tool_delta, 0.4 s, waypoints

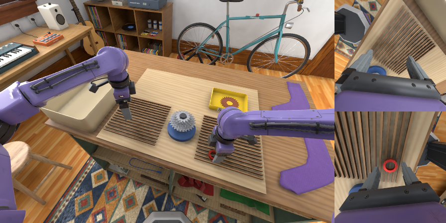R 195 558 255, 0 100 0, -2 0 -100, 60. L -162 446 400, 0 100 0, -19 0 98, 94. Base. Head 0 50. Camera 1431, 0 77 64, 100 0 0

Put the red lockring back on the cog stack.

R500500521 L500500500 B500500500
